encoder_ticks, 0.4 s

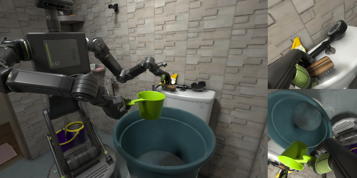R joints 80 15 -94 62 -49 62 -72, 513 104 905, -27 96 -10, -4 -11 -99, 4, tips 15 35 125, 21 53 126, 4 54 125, -13 48 122, -28 50 109. L joints -3 37 23 113 -2 -100 78, 362 569 830, 22 9 -97, 5 -100 -9, 36, tips 16 -21 124, 21 -72 126, 3 -71 125, -12 -70 122, -27 -68 109. Torso joints 377. Camera 939 -212 1153, -73 60 -33, 65 76 -5
2961,2213,983,2757,1492,2749,1232,4,15,35,125,21,53,126,4,54,125,-13,48,122,-28,50,109,2009,2464,2306,3330,2026,913,2940,36,16,-21,124,21,-72,126,3,-71,125,-12,-70,122,-27,-68,109,377

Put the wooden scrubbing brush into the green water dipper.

2958,2215,985,2758,1493,2746,1229,0,20,68,109,19,27,112,4,51,124,-12,46,122,-28,50,109,2058,2502,2296,3383,2052,827,2890,21,18,-55,112,20,-51,119,4,-63,122,-12,-64,120,-27,-68,109,377
